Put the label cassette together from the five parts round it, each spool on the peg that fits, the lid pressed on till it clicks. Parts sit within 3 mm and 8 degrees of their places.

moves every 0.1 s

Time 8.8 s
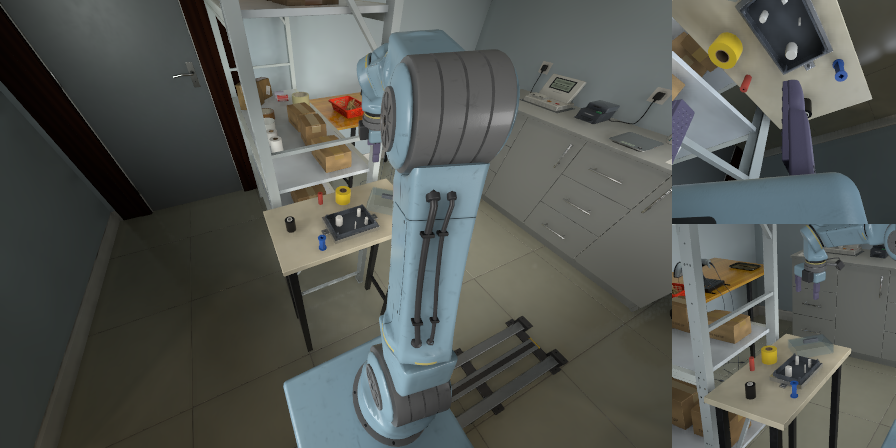C545 R526584394507599509506508401072e524524309

R500500500500500500489
R498501500500498500500
R495503500501495499500
R490505501501490498500
R486507501501486498500
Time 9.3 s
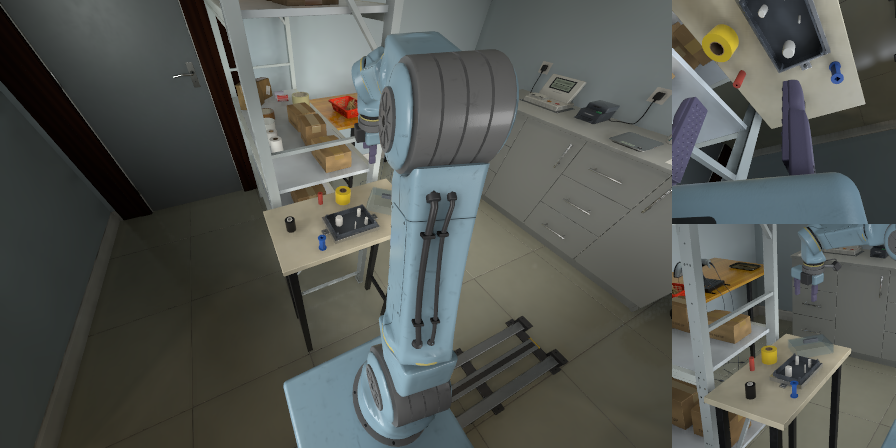C545 R523586394508599510517509402061e524523309

R484510501502484498500
R484510501502483497500
R483509501502483497500
R482510502502483497500
R482510501502482497500
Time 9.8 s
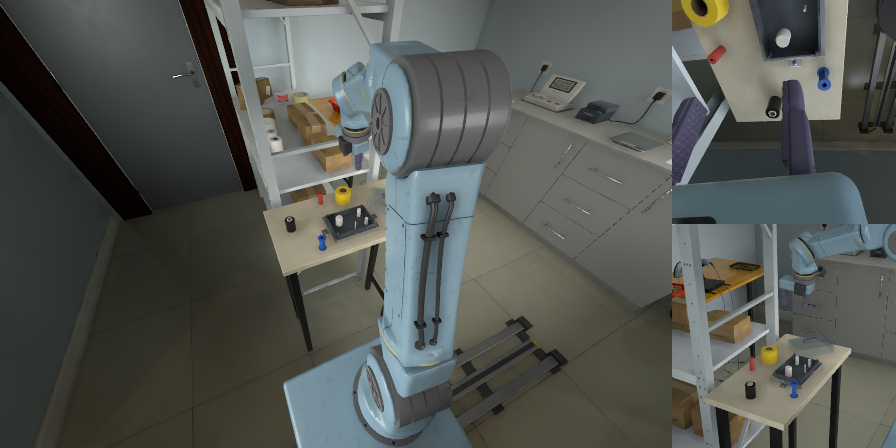C545 R514591395509598517548510413061e522523308

R483509501502482497500
R483509501502483498500
R483510501502483498500
R483510501502483497500
R482510501502482497500
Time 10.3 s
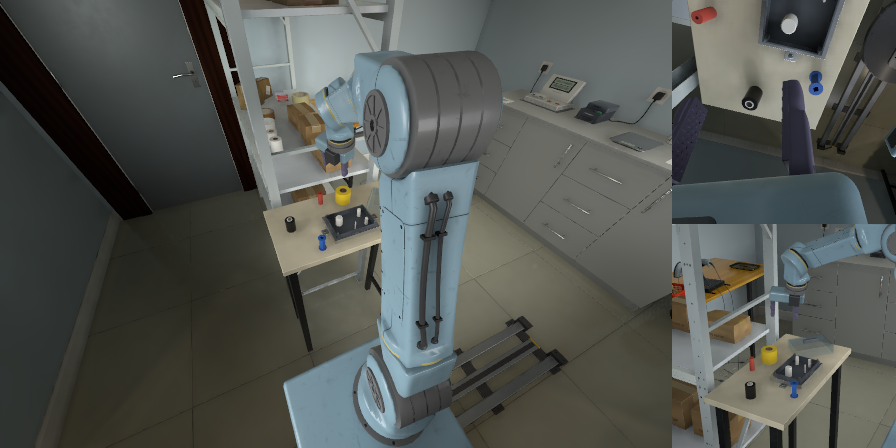C545 R505596396508597523574510434061e521524309

R482509501502482498500
R482509501502483498500
R483510501502483497500
R482510501502483497500
R482510501503483498500
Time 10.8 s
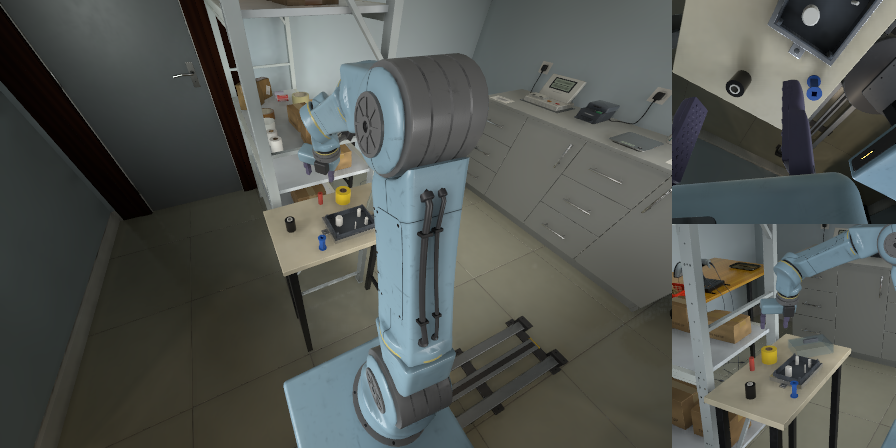C545 R495602396504596529592507462061e519524310

R482510501503482498500
R482511501502482497500
R481513501502483497500
R479516501502483497500
R478519501502483497500
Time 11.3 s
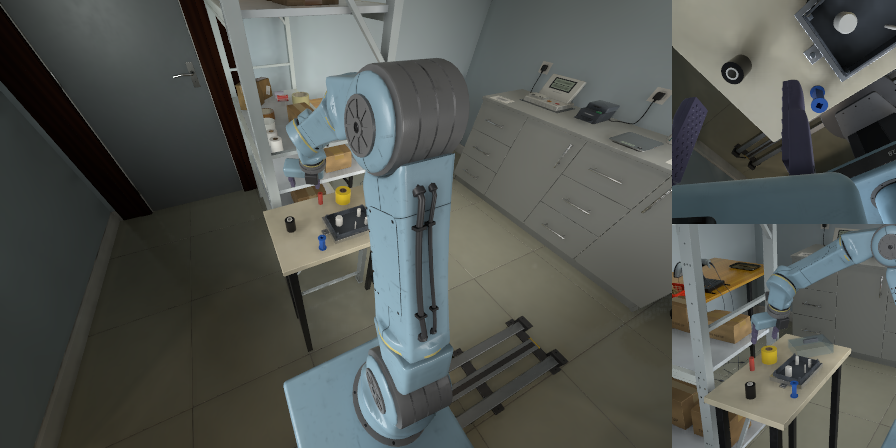C545 R484609397499594533600503494061e516526313

R475527501501484498500
R472536501501486498500
R474542501501490499500
R477544501501495500500
R483536500
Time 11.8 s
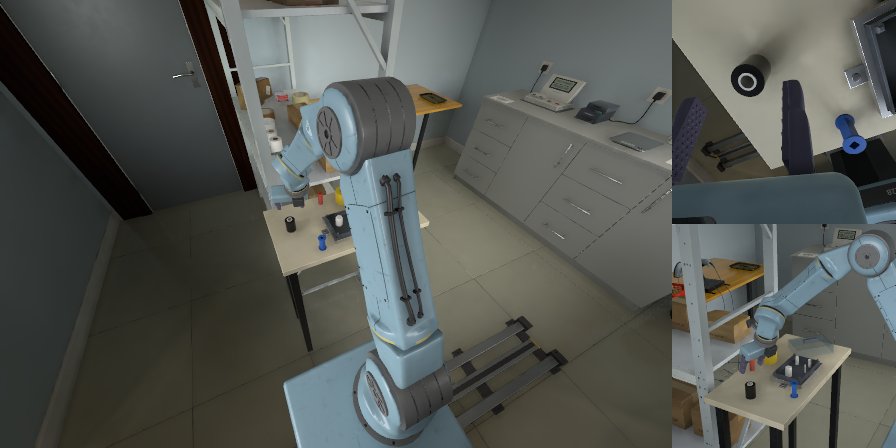C545 R471630398495594534599500513061e508532324

R488526500
R494514500
R498506500
hold
hold
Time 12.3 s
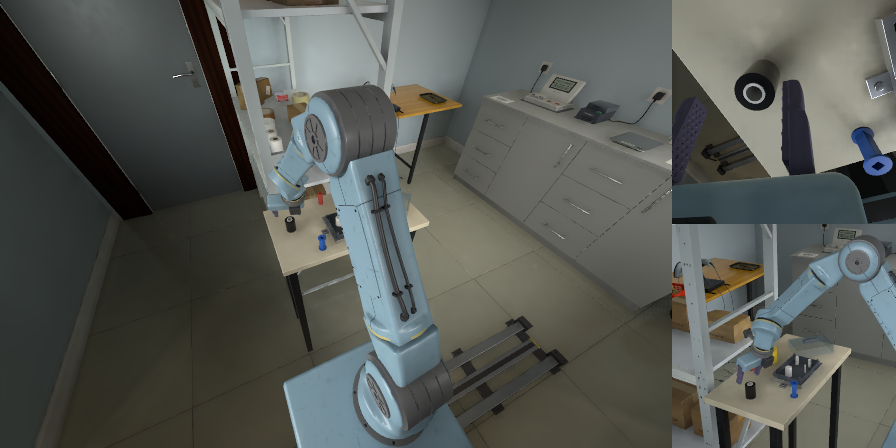C545 R468635398495594535599500513061e504535328

R500500500500500500488
R497505499
R495511498
R495517498
R496519499
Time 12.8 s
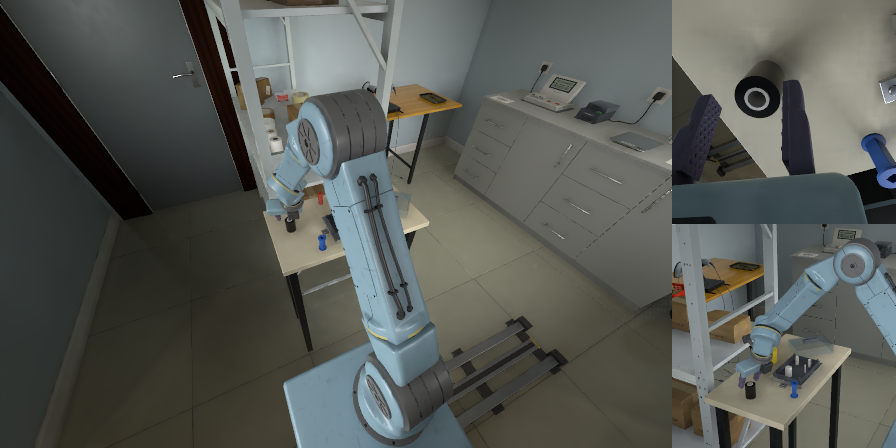C545 R466641397495594534599500513049e502537329

R497517500
R498512500
R500507499
hold
hold
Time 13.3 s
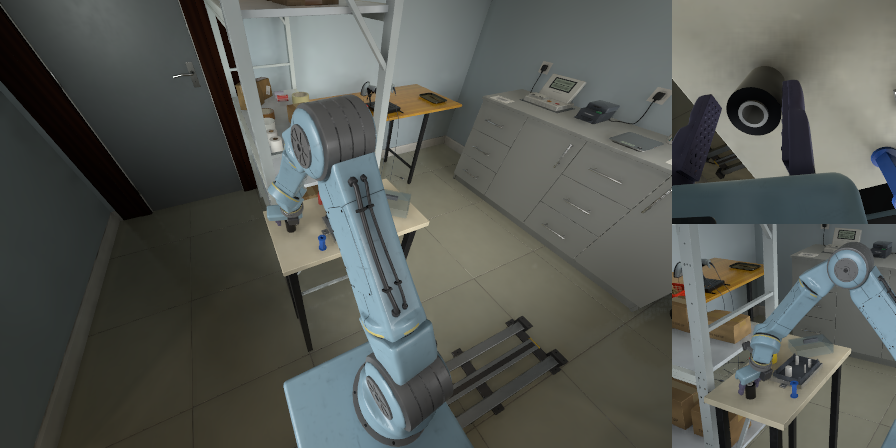C545 R466645397495594535599500513049e499540331

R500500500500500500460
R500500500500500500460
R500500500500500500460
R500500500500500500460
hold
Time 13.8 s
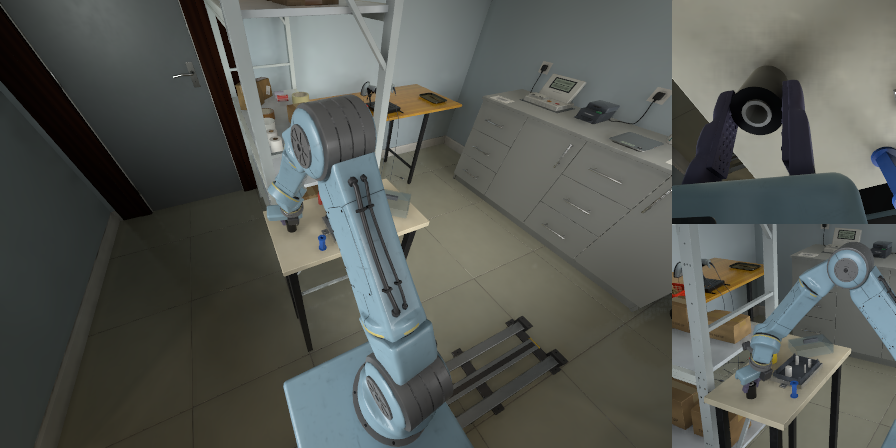C545 R466645397495594535599500513032e499540331

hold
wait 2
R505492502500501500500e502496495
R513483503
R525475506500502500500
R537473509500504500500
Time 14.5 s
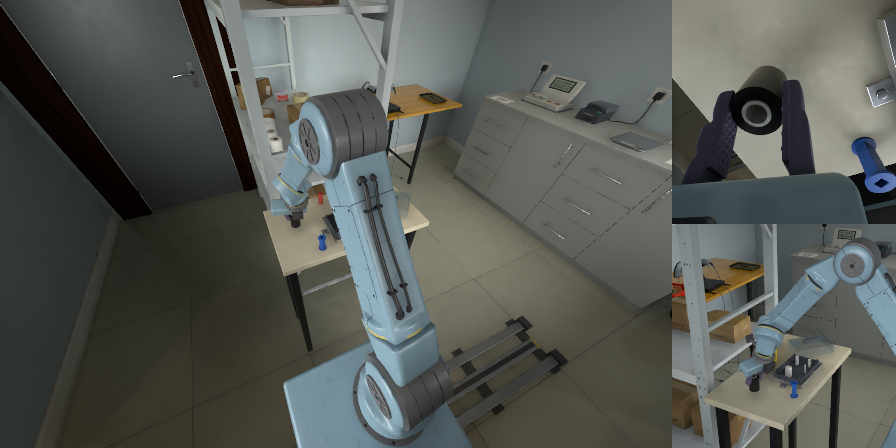C545 R472639398496594535599500511033e504536329

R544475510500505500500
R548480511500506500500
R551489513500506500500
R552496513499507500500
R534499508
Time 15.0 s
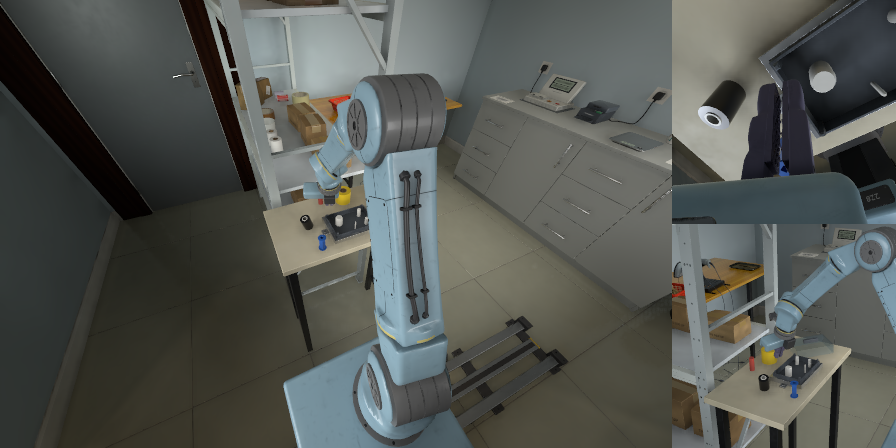C545 R498630404500594535600500500000e519532327

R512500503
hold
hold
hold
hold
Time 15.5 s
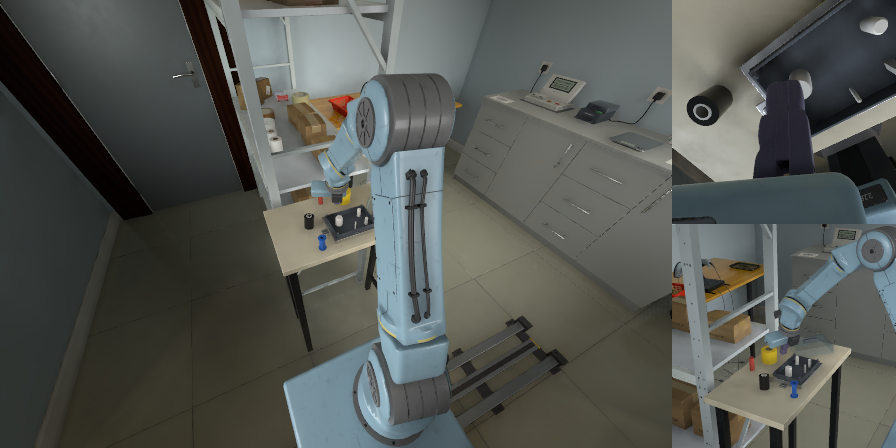C545 R501630405500594534600500499000e520532327

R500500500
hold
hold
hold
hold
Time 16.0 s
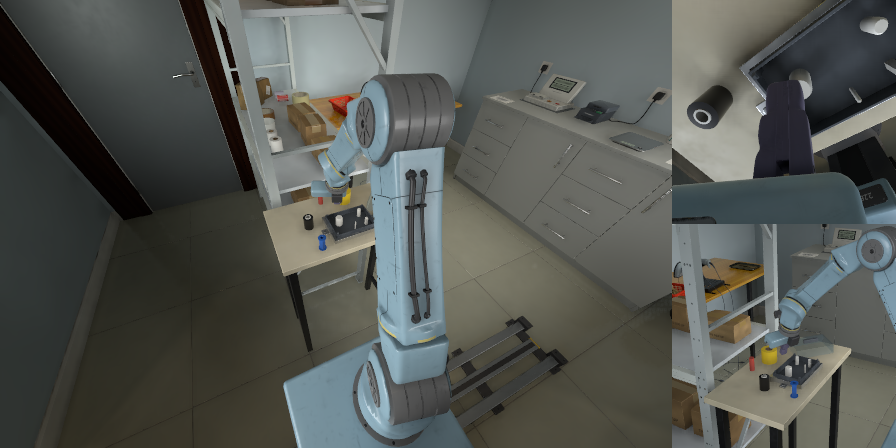C545 R501630405500594534600500499000e520532327

R494502498500500500540
R487505496500499500540
R478508493500499500540
R472510491500499500540
R470511490500499500531
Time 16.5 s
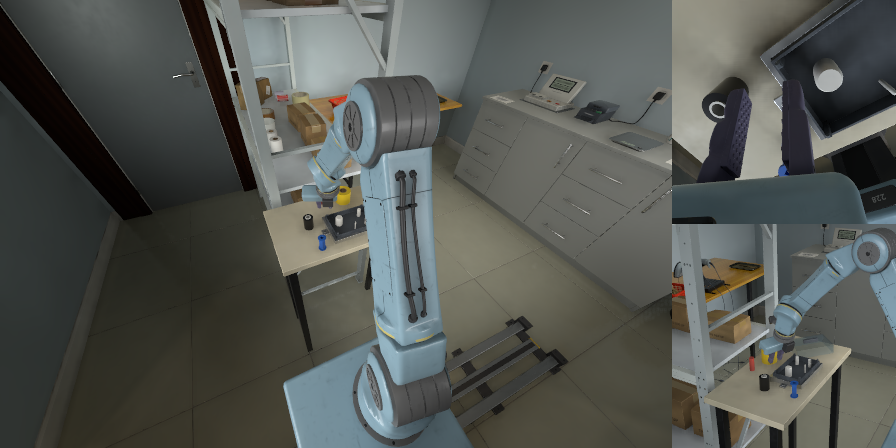C545 R493633403500594534600500500032e515533327

R473510491500499500500
R479507493
R486505495
R493502498
R498501499
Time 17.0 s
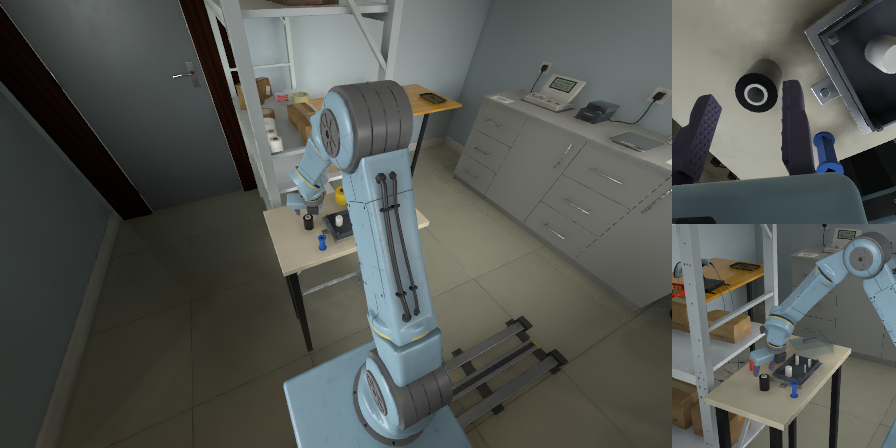C545 R483637399499594534600500501049e509534328

hold
hold
R498508500
R497517500
R496520500
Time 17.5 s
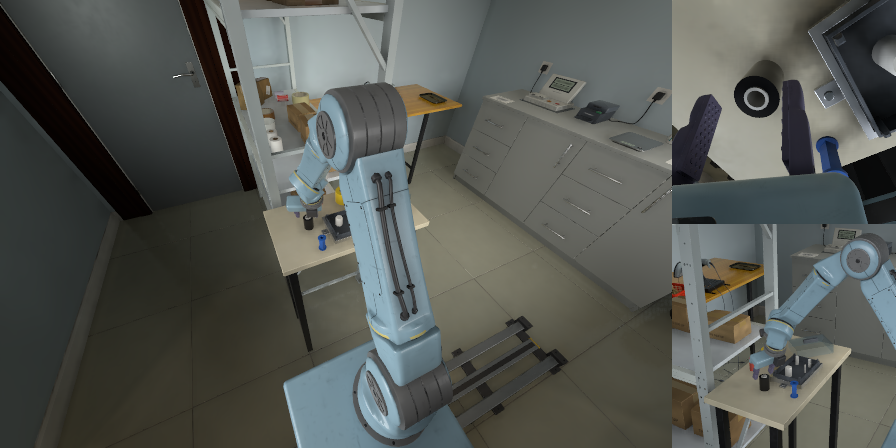C545 R482641399499594534600500501049e507536329

R497517500
R498510500
hold
hold
R500500499500500500460
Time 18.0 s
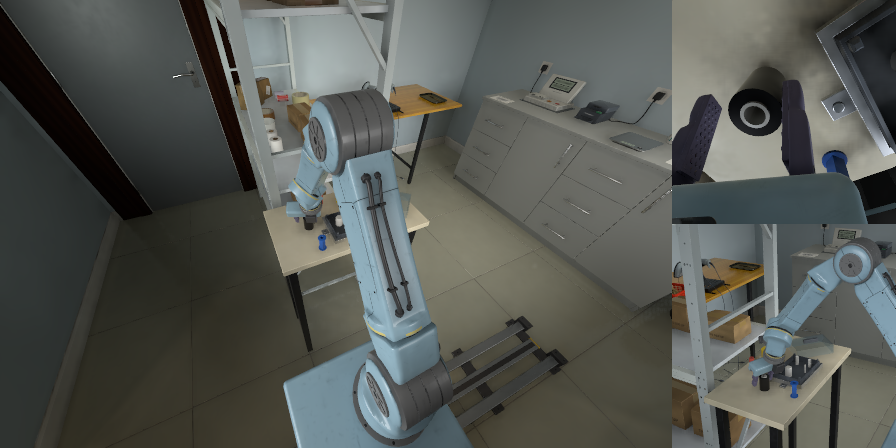C545 R481645399499594534600500501049e505538332

R500500500500500500460
R500500500500500500460
R500500500500500500460
hold
hold
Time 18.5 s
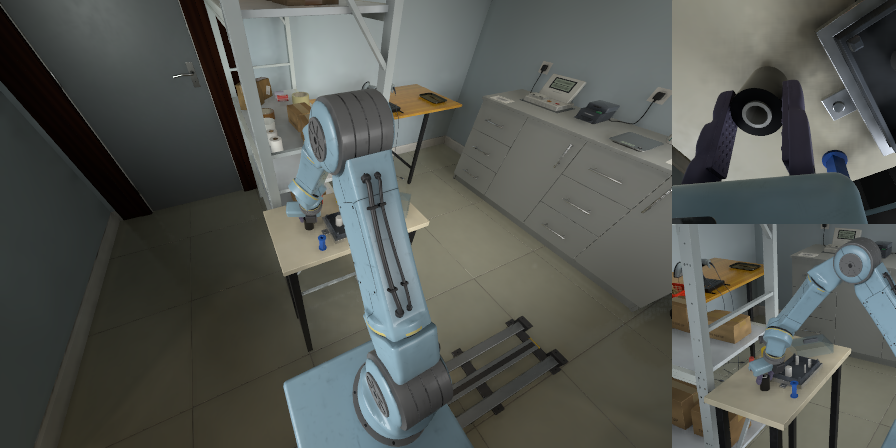C545 R481645399499594534600500501033e505538332

hold
hold
R505492501
R511483503
R521475506500502500500
R530472509500504500500
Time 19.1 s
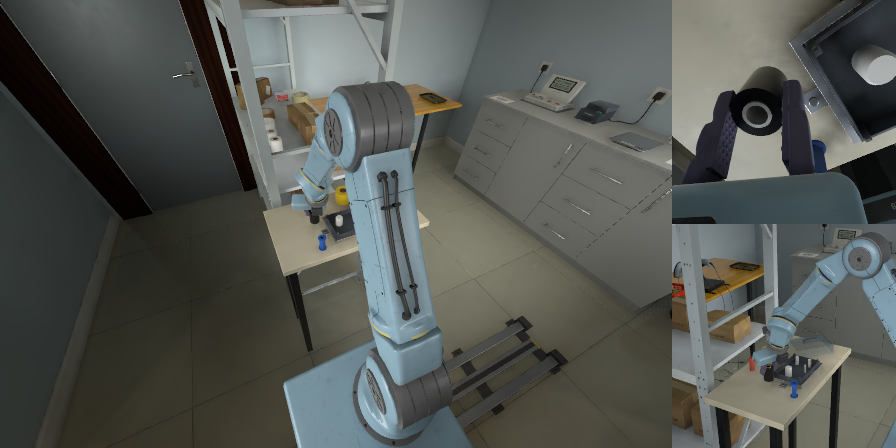C545 R488637401500594534600500499033e510535329

R539476511500504500500
R545482512500505500500
R549490513500506500500
R549497513500506500500e518500503
R546502513500505500500e518503507
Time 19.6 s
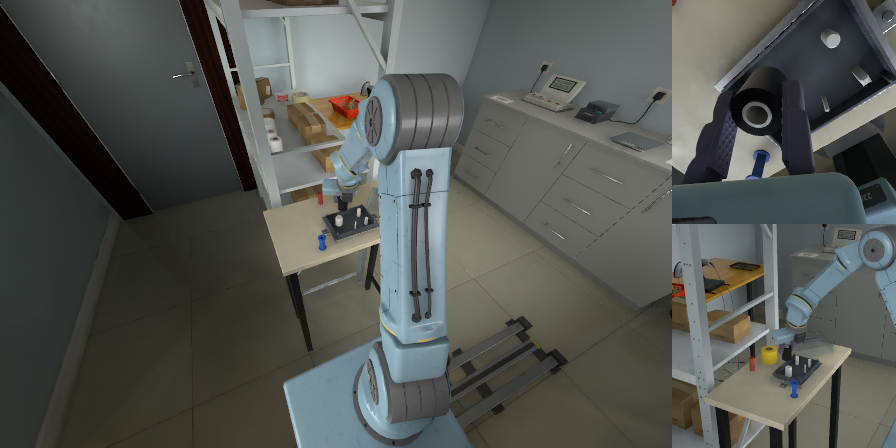C545 R513631407503594534599500489033e523532328

R541504512500503500500e523504509
R532503509500502499500e521504507
R521503506e516503505
R510503502500500500500e509502503
hold
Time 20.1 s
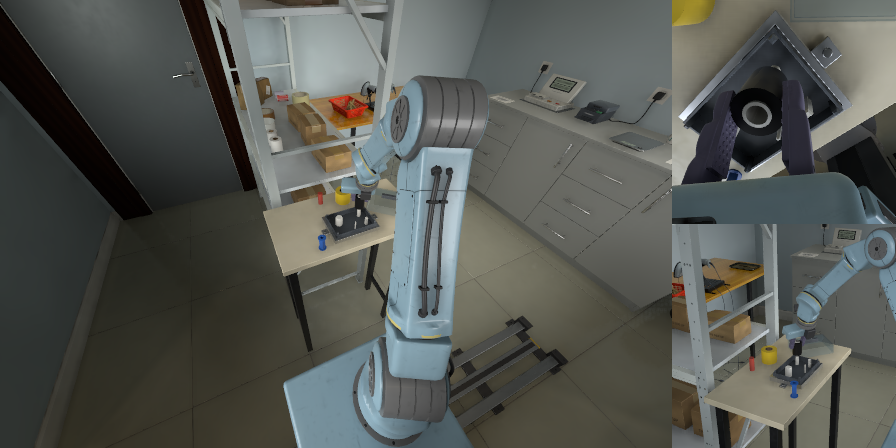C545 R525633411504594534599500487033e532534331

R500500500
hold
hold
R500502500
R500504501
R500506501
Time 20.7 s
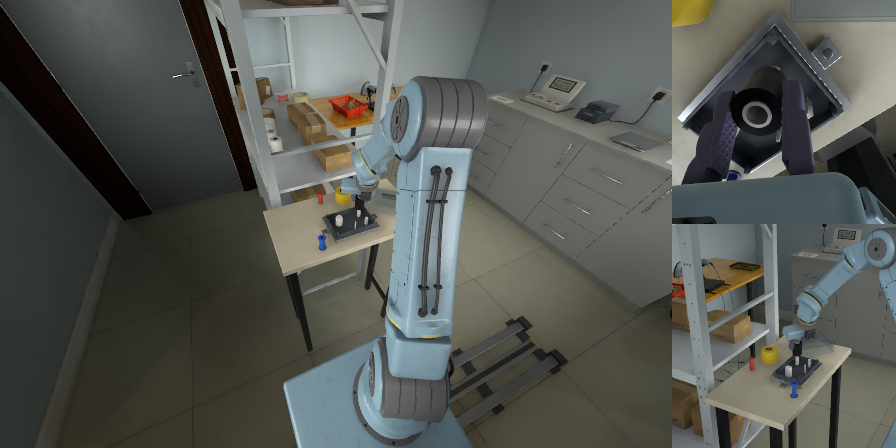C545 R525633411504594534599500487033e533534332

R500507501
R500510500
R500513499
R499515500
R499514500
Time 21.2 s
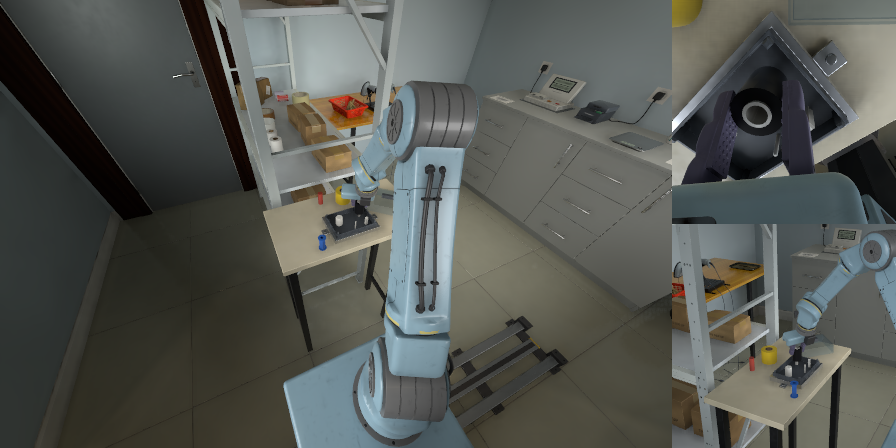C545 R525639411505594534599500487033e532536335

R500510500
R500507500
R500504500
hold
hold
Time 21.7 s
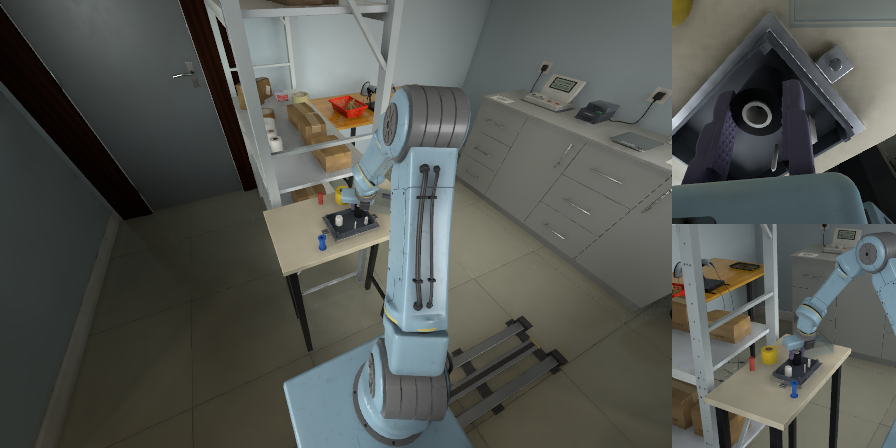C545 R525643411505594534599500487033e531538337

R500500500500500500510
R500500500500500500508
hold
hold
R500498500
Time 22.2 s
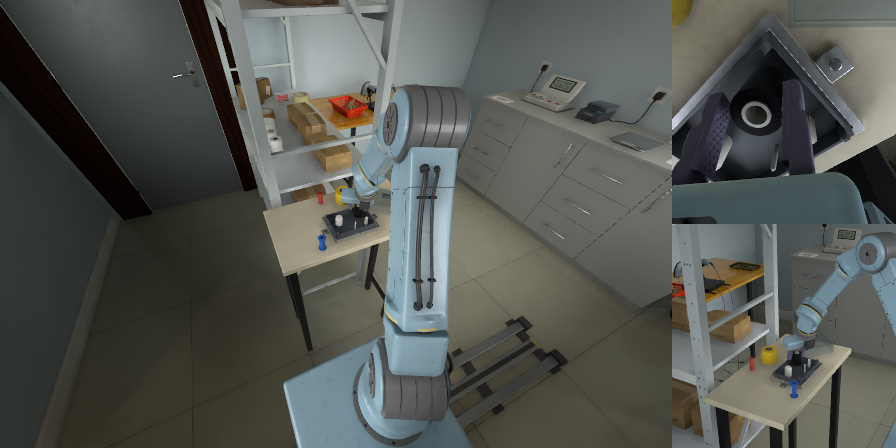C545 R525643411505594534599500487041e531538337

R501491500
R502482500
R500472504
R496469511500500500532
R490484526
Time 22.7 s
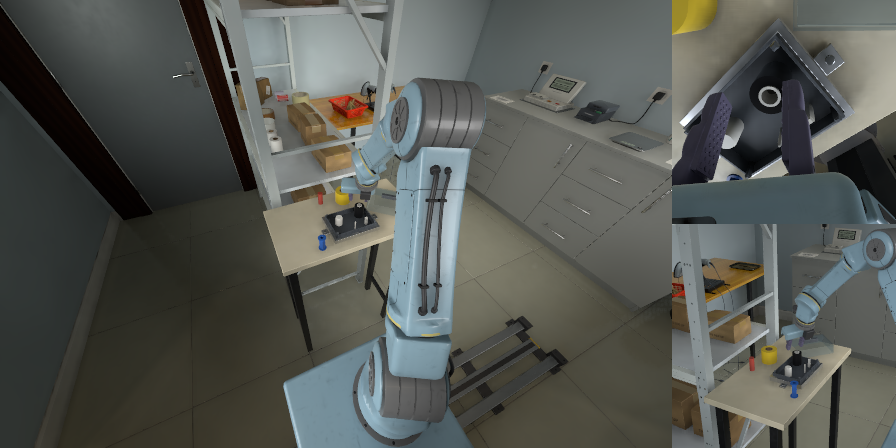C545 R525632413505594534599500487043e533534332

R485504538500499500500
R483514542501498500500
R485512537
R488509528501499500500
R492507519
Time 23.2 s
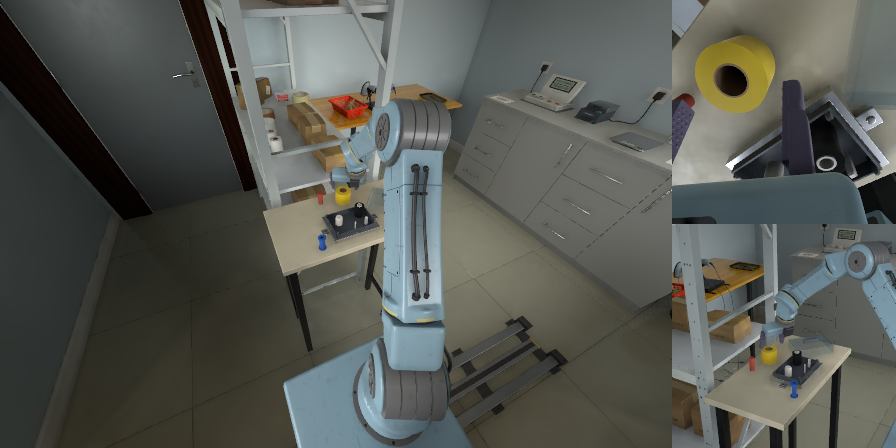C545 R517636432504594535599500489072e530546347

R496503509
hold
hold
hold
R499508500
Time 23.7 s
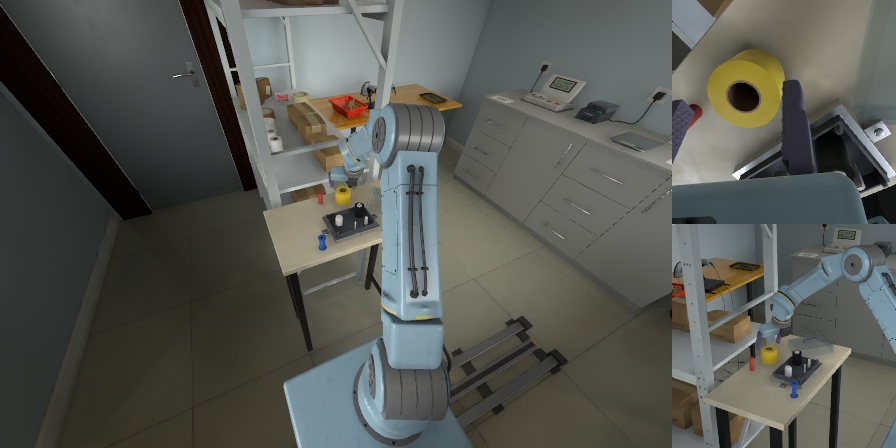C545 R516637435504593535599500489072e530547349

R497517500
R497520500
R497517499
R498510499
hold
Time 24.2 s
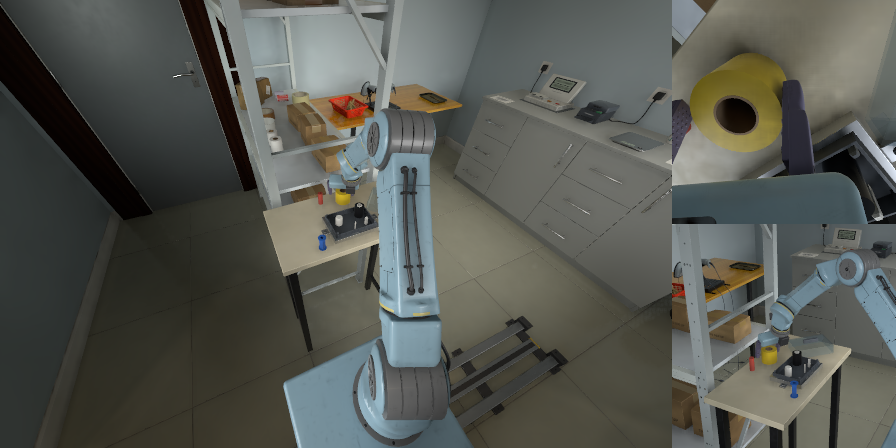C545 R515645435504593535599500489072e528551352

hold
R500500500500500500460
R500500500500500500460
R500500500500500500460
R500500500500500500460
R500500500500500500490
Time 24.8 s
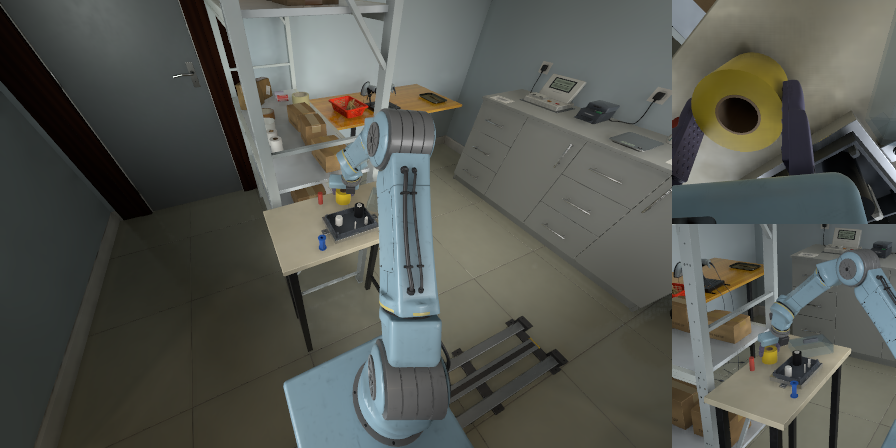C545 R515645435504593535599500489057e528551352

R500500500500500500490
R500500500500500500490
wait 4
R500492495
R499485489
R498478477e496478477
R496476467500499500500
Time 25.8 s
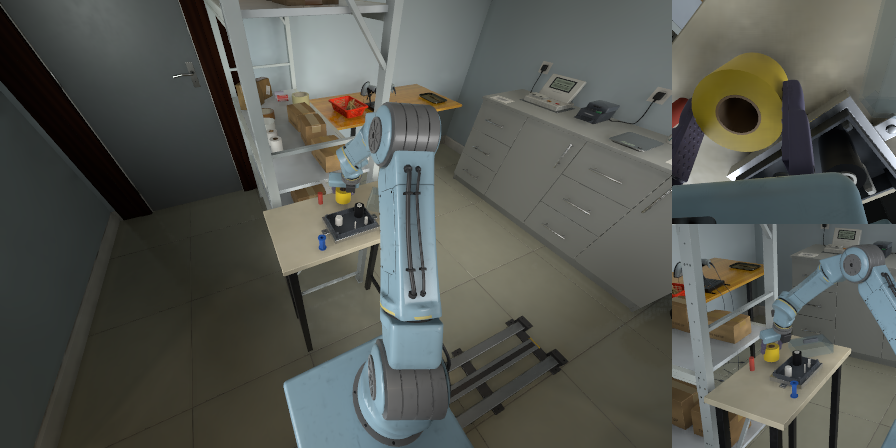C545 R514639429504593535599500489057e527545346

R495474459
R495478456499498500500
R493488456499496500500
R493497458499495500500
R495503468
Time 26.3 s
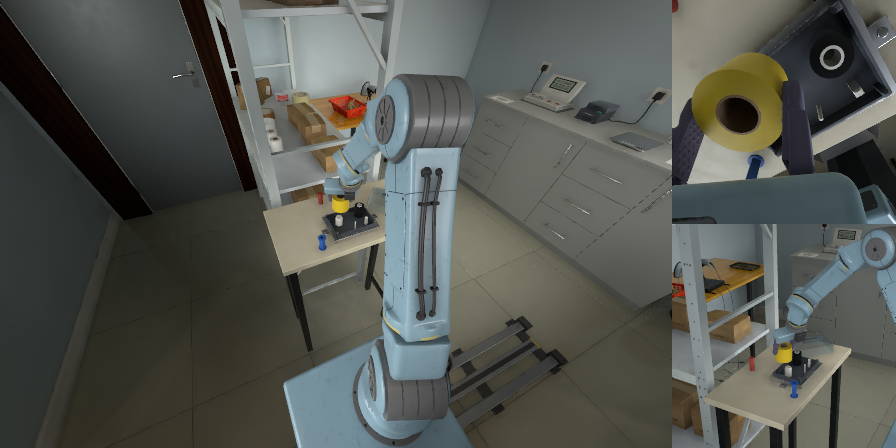C545 R511631407502594535600500495057e527532328

R497504479500499500500
R498503490500499500500
hold
hold
hold
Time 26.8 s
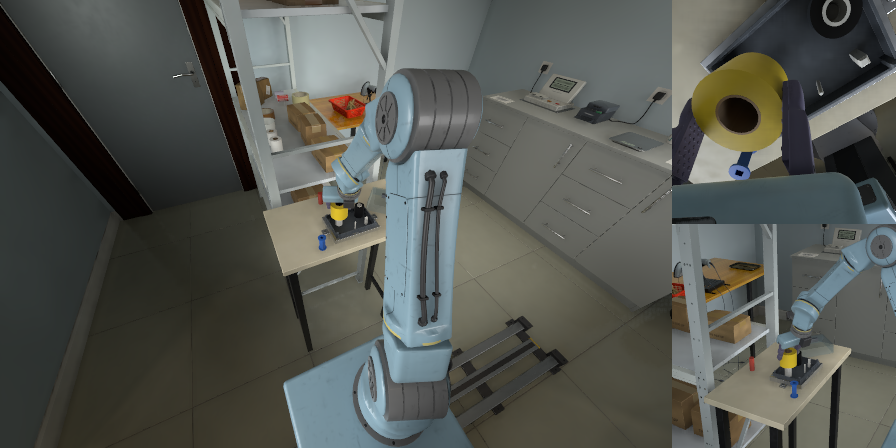C545 R510632401501594535600500497057e526530325

R500503500
R500507500
R499510500
R500512499
R500515499
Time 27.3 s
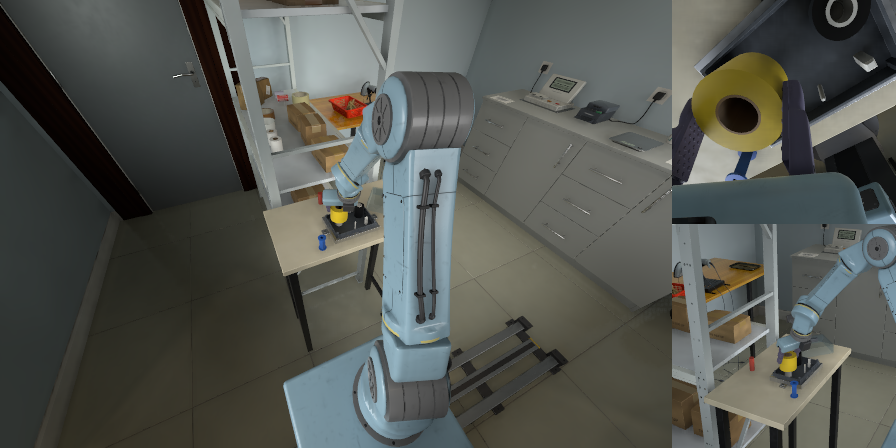C545 R510636401501594535600500496057e525531327

R500517500
R500515500
R500511500
R500506499
R500502500
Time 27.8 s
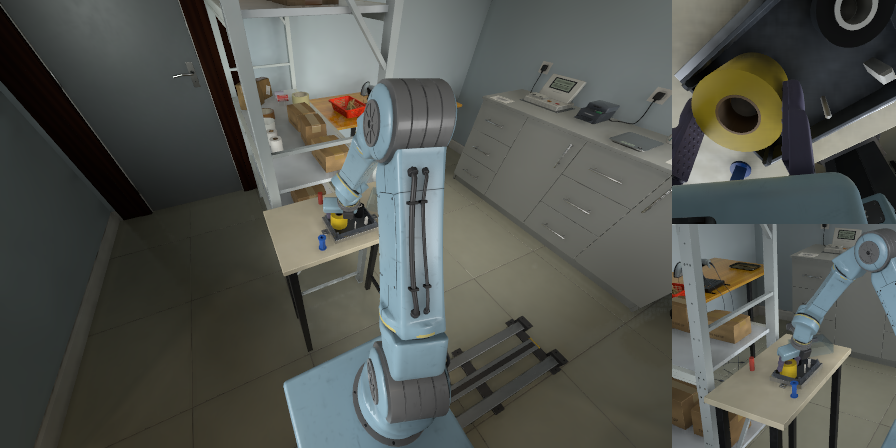C545 R510643401501594535600500497057e523534331

R500501500
hold
R500501500500500500510
R500501500500500500509
hold
hold
